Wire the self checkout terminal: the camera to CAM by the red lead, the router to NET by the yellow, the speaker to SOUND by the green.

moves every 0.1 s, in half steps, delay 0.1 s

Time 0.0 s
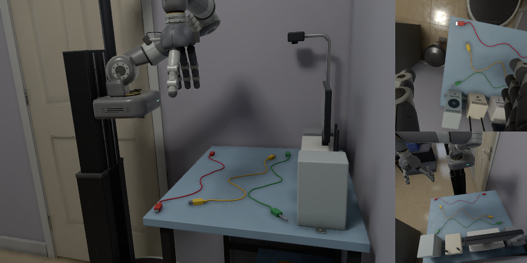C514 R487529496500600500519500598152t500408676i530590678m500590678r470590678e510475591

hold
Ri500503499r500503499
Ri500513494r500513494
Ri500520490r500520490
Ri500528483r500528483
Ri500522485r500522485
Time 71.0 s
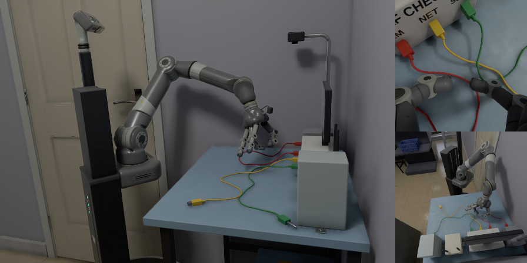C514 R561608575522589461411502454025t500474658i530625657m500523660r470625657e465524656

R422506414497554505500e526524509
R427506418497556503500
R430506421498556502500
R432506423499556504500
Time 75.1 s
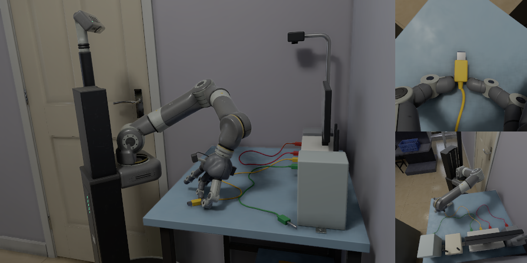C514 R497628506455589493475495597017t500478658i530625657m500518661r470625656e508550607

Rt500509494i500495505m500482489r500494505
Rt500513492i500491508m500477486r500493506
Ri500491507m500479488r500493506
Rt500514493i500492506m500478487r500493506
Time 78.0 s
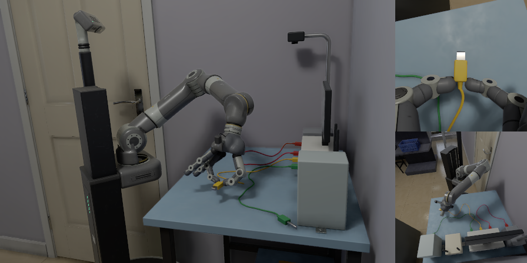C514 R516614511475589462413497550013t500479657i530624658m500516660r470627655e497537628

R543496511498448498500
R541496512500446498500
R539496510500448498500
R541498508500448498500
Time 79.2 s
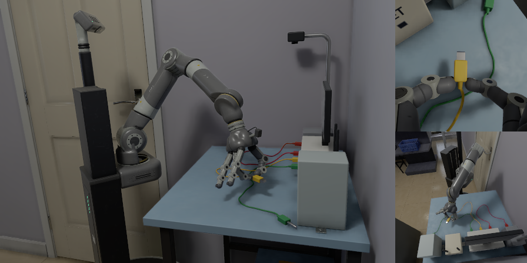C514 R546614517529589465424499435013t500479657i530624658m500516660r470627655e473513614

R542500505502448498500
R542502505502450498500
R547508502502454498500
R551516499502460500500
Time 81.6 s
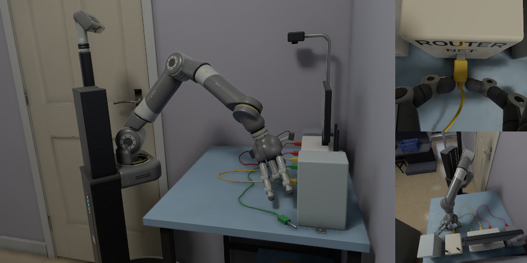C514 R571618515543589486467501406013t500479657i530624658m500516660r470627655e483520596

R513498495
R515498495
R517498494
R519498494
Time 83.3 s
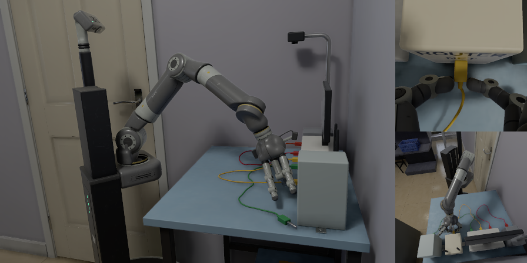C514 R573616515543589485467501406020t500476657i530624658m500519660r470626656e482519596

R466458446498524502500
R462478420498534502500r500499501
R461498404497540503500
R460512400497540503500i500501499m500501500
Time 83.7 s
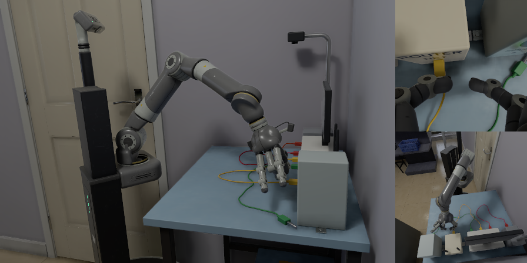C514 R565608500538589476448499415025t500474657i530624658m500523660r470625656e484521594

R462520402497540503500
R465522413496536501500
R470520427496530501500i500502498
R478514447496522501500
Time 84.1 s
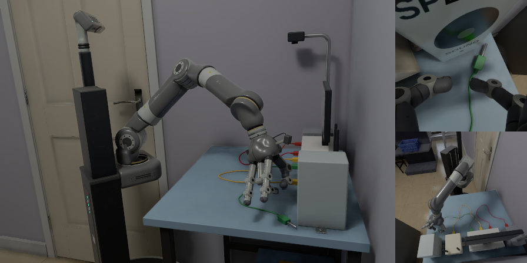C514 R556613480528589465426497433025t500474657i530623659m500523660r470625657e492529588

R489510468498514500500
R495506487
R497502497498502500500
hold
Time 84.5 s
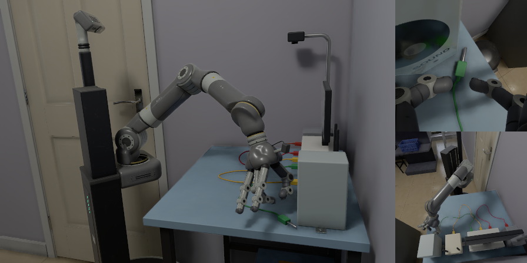C514 R554615473524589462420496440025t500474657i530623659m500523660r470625657e494532586

hold
R502512498
R502528498
R502540500
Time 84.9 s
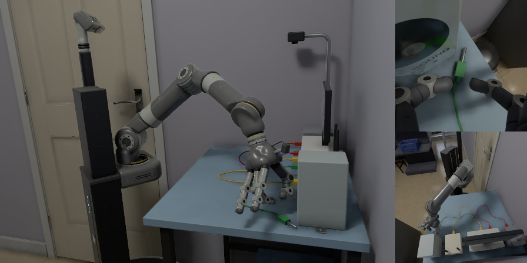C514 R554616473524589461420495440025t500474657i530623659m500523660r470625657e494533586

R502544500
R500540500
R500532500
R500522500
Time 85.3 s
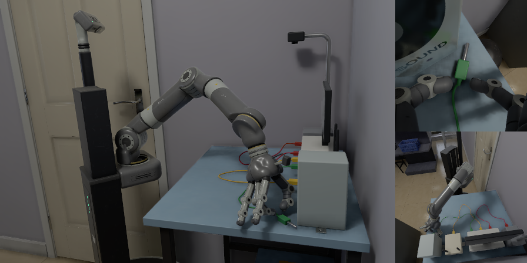C514 R554625473524589461420495440025t500474657i530623659m500523660r470625657e497536585

R500514500
hold
R498502502
hold
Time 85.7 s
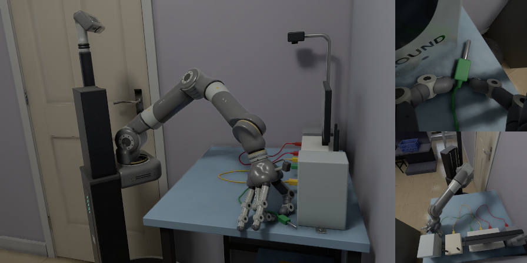C514 R554628473524589461420495440025t500474657i530623659m500523660r470625657e497537585

Rt500500501
hold
R500500500
R502500498t500497501m500502500
R503498493
R503498493t500496501
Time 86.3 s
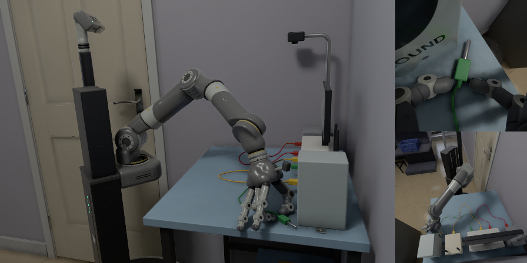C514 R555628472524589461420495440028t500473658i530623659m500525660r470625657e497537584

R501500496
R500502498
Rt500498500
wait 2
Rt500499501
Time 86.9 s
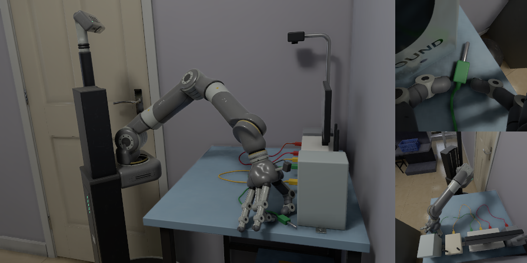C514 R555628472524589461420496440030t500471657i530623659m500525660r470625657e497537584

Rt500505501i500502498m500495500
hold
Rt500505500m500495500
Rt500504500m500495500
Rt500503500m500495500
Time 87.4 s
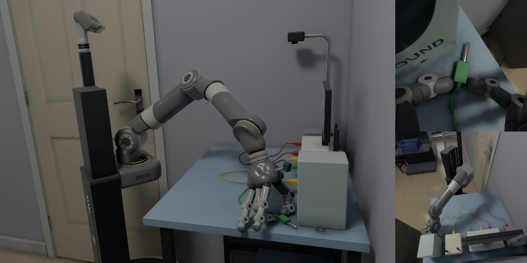C514 R555628472524589461420496440020t500476658i530622659m500520660r470625657e497537584

Rt500503500m500495500
Rt500499500m500499499
Rt500504498i500501499m500491495r500496503
Rt500510494i500497502m500483489r500493506
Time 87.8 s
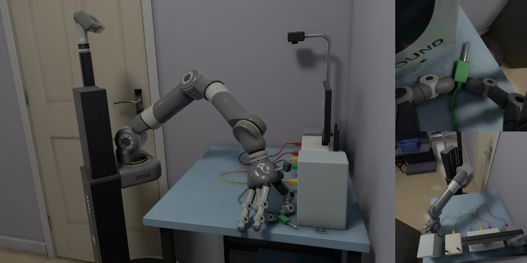C514 R555628472524589461420496440015t500477657i530621660m500516660r470623659e497537584

Ri500493506m500483490r500493506
Rt500508497i500491507m500487494r500492506
R502500502i500493505r500492506
Rt500510495m500484492r500492506
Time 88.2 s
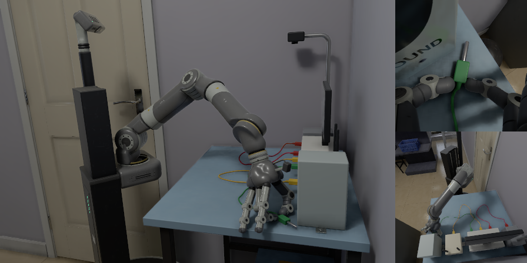C514 R554628472524589461420495440014t500478658i530611668m500516660r470619662e497537584

Rt500511494i500496503m500482490r500492506
Rt500513493i500496503m500480488
Ri500508494r500510492
Ri500506495r500512489
Ri500505496r500512489
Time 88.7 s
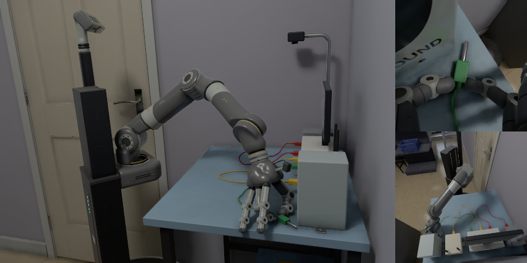C514 R555628472524589461420495440014t500478657i530611668m500516660r470623659e497537584

Ri500505496r500504496
Ri500506496r500501499
Rr500497503
Ri500505496
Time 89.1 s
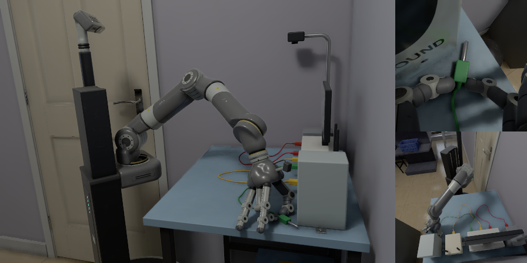C514 R555628472524589461420495440014t500478657i530613667m500516660r470630652e497537584

hold
hold
hold
R500480500
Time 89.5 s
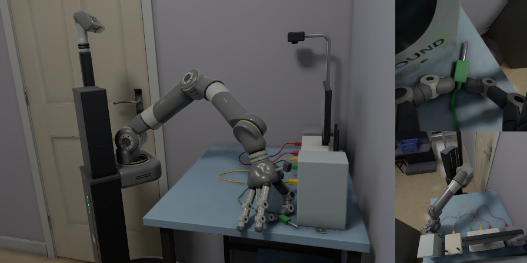C514 R555628472524589461420496440014t500478657i530617664m500516660r470627655e497537584

R496458501500498500500
R480440510500486500500
R461438521502474500500
R449452527503464497500
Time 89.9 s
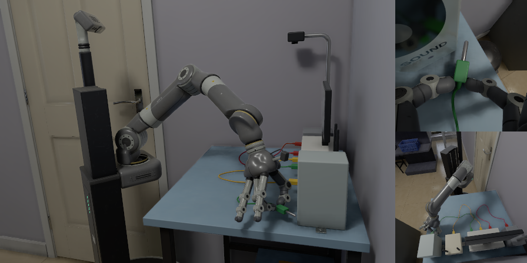C514 R549615475530589465429496430014t500478658i530617664m500516660r470627655e490529585

R447474530503456497500
R461490527504452499500
R478500521504452499500
R501512512506460499500
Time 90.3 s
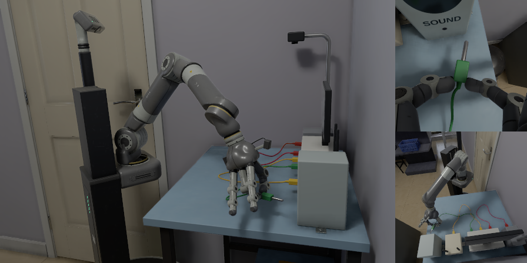C514 R542614481541589480458499409014t500478658i530617664m500516660r470627655e477518581

R517522504506468499500
R524524497502482500500
R521520493500494500500
R512508497
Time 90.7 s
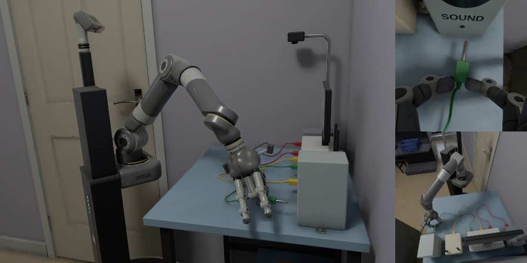C514 R547618481543589486469500405014t500478658i530617664m500516660r470627655e479522575

hold
hold
hold
hold
R505500497500494500500
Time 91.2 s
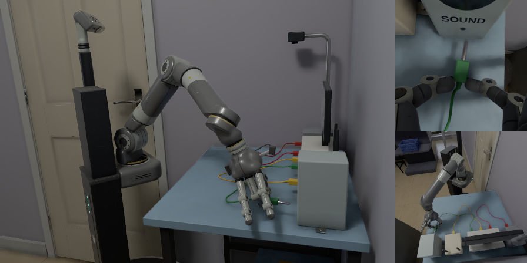C514 R547618480543589486469500405014t500478658i530617664m500516660r470627655e479522574

R509500494500486500500
R509500494500482500500
R507500496500484500500
R504500499
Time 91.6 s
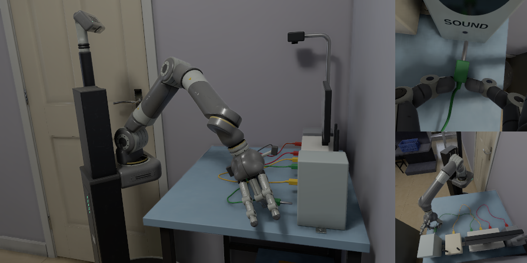C514 R549618479544589491480500402014t500478658i530617664m500516660r470627655e479524570

hold
R500498500502498498500
hold
R500500498500500500500
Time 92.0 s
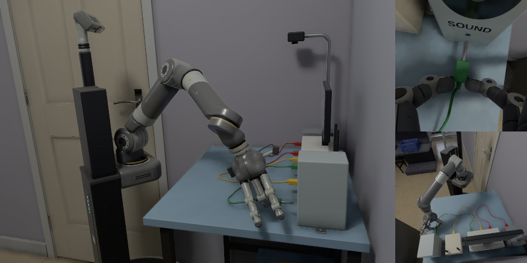C514 R549618479545589492482501402014t500478658i530617664m500516660r470627655e479524569

hold
R504500501502504500500
R506500501504506499500
R510500500
